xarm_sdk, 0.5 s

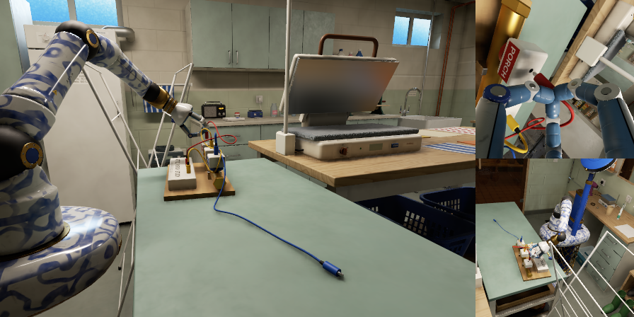R 535 450 164, 80 -8 -59, 59 -8 81, 1, tips 0 -9 131, 9 1 134, -8 1 134. Base. Camera 302 -601 298, 32 92 -23, 94 -33 -1
arm.set_servo_cartesian([535.5, 449.6, 163.6, 126.3, -0.6, 83.5])
arm.set_gripper_position(6)
arm.move_thumb(0.0, -9.1, 130.9)
arm.move_index(8.6, 1.4, 134.2)
arm.move_middle(-7.6, 1.3, 134.4)
base.move(0.0, 0.0, 0.0)

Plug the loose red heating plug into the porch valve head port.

arm.set_servo_cartesian([537.9, 447.4, 156.4, 126.3, -0.6, 83.6])
arm.set_gripper_position(0)
arm.move_thumb(0.0, -6.9, 129.2)
arm.move_index(-2.5, -1.6, 126.7)
arm.move_middle(4.1, -2.6, 126.8)
